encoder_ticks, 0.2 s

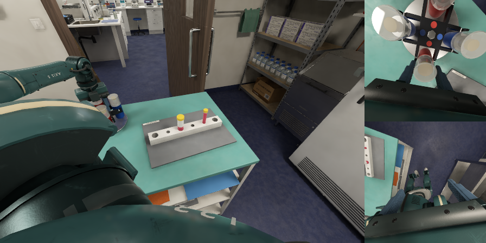R joints 162 34 -115 91 -32 110 -126, 310 -168 555, 0 0 -100, 0 -100 0, 110. L joints 91 109 -99 83 -89 82 -128, 224 676 138, 1 -1 -100, 98 -20 1, 49. Torso joints 477. Base. Head 42 43. Camera 91 56 550, 54 49 -68, 67 -74 0
3896,2430,739,3080,1686,3298,615,110,3083,3292,922,2991,1040,2981,588,49,477,0,0,2048,2527,2537

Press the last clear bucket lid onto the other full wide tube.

3894,2426,739,3077,1686,3298,615,110,3077,3285,899,2981,1047,2953,584,38,477,0,0,2048,2525,2537
